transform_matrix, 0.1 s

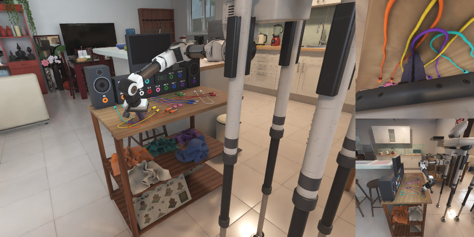R 601 291 817, 39 -36 -85, 67 74 -1, 3. Base. Camera -313 671 1209, 77 -51 -39, -57 -82 -5
matrix: -0.632 0.670 0.390 0.601 0.565 0.743 -0.360 0.291 -0.531 -0.007 -0.847 0.817; gripper: 0.003
base: 0.000 0.000 0.000

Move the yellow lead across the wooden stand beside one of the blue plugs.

matrix: -0.627 0.670 0.397 0.606 0.574 0.743 -0.346 0.291 -0.526 0.011 -0.850 0.811; gripper: 0.004
